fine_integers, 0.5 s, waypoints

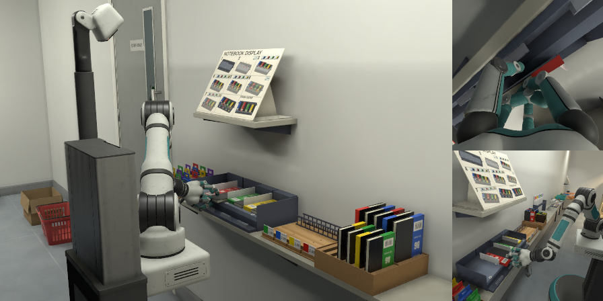R 540 505 61, 91 9 -40, 41 -4 91, 41, tips 0 -23 147, -15 4 116, 17 26 145, -16 26 146, 20 7 90. Base. Camera -464 -1158 637, 53 82 -19, 84 -55 -2
53951,50533,6071,15175,15490,10813,4094,0,-2347,14676,-1462,408,11643,1652,2620,14540,-1633,2631,14571,2009,734,9030,0,0,0

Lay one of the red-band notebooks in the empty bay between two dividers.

52180,50347,8579,15158,15474,10830,4057,0,-2396,14692,-1760,530,11219,1752,2520,14641,-1732,2532,14671,2015,657,9369,20,4,-8
